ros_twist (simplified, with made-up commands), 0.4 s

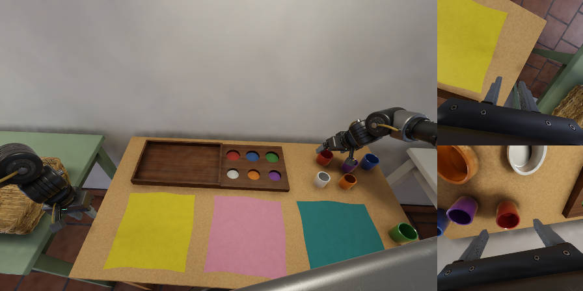R 547 -596 877, 37 -7 -93, 19 98 0, 95. L 460 360 892, 0 0 -100, 9 100 0, 35. Base. Head -12 50. Camera 125 -16 1546, 63 -13 -77, -21 -98 0

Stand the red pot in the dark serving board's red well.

right_twist: {linear: {x: 0.029, y: -0.013, z: -0.105}, angular: {x: -0.04, y: -0.08, z: 0.00}}
right_gripper: {position: 0.074}
left_twist: {linear: {x: 0.000, y: 0.000, z: 0.000}, angular: {x: 0.00, y: 0.00, z: 0.00}}
left_gripper: {position: 0.035}
cmd_vel: {linear: {x: 0.000, y: 0.000}, angular: {z: 0.000}}
head: {pan: 0.00, tilt: 0.00}
